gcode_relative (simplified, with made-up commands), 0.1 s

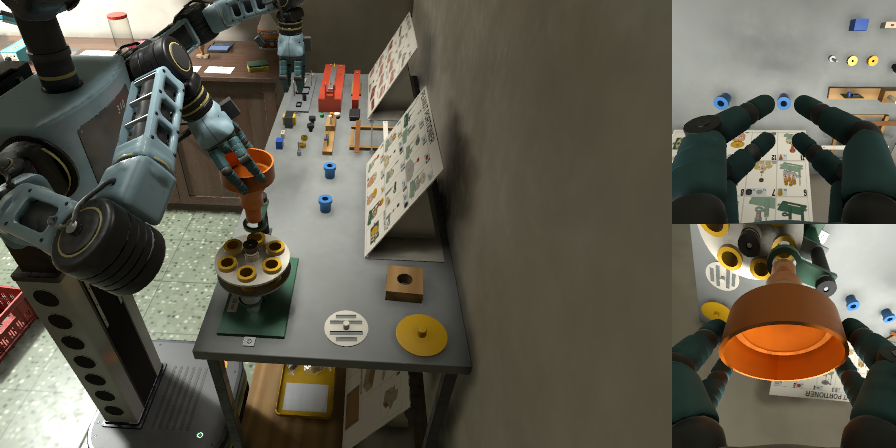R 379 -54 1181, 42 17 -89, -38 92 0, 90, tips 19 -53 131, 19 53 131, -19 53 131, -19 -53 131. L 407 400 1146, 0 -1 -100, 1 100 -1, 15, tips 19 16 131, 19 -15 131, -19 -15 131, -19 15 131. Base. Camera 588 -749 1631, -5 77 -64, 100 6 0

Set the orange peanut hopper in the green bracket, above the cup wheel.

T1 G91 G1 X-0.2 Y-0.3 Z-2.3 A0.0 B0.0 C0.0 S74.7
